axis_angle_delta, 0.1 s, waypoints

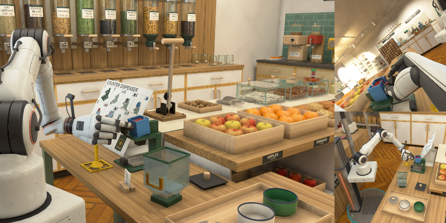R 620 162 163, 79 -59 -18, -55 -80 23, 15, tips 17 40 175, 24 89 177, 9 63 93, -14 59 85, -31 57 77. Base. Camera -333 -707 515, 79 57 -23, 58 -81 1

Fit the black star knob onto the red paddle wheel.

position: 0.1 0.0 0.0; gripper: 4.8; thumb: 0.7 -2.2 0.1; index: -0.2 2.3 0.1; middle: -0.1 -0.3 0.9; ring: 0.0 -0.3 0.5; little: 0.1 -0.1 0.6
base: 0.0 0.0 0.0
